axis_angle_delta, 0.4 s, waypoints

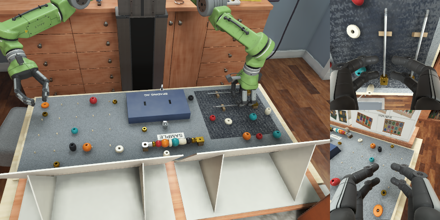R 532 -424 116, 72 38 -59, 47 -88 0, 25, tips 18 -20 146, 18 20 146, -18 20 146, -18 -20 146. L 545 335 49, 0 0 -100, -100 0 0, 24, tips 18 20 131, 18 -20 131, -18 -20 131, -18 20 131. Base. Camera 1249 -132 757, -69 16 -71, 16 99 6

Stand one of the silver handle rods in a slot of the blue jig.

right position: -2.1 -0.4 -5.5; rotation: 0.47 -0.86 0.22 7.8; gripper: 2.7; thumb: 0.0 -0.1 0.0; index: 0.0 0.2 0.1; middle: 0.0 0.2 0.1; ring: 0.0 -0.2 0.1
left position: 0.0 0.0 0.0; rotation: 0.97 0.08 -0.22 0.1; gripper: 2.4; thumb: 0.0 0.0 0.0; index: 0.0 0.0 0.0; middle: 0.0 0.0 0.0; ring: 0.0 0.0 0.0
base: 0.0 0.0 0.0
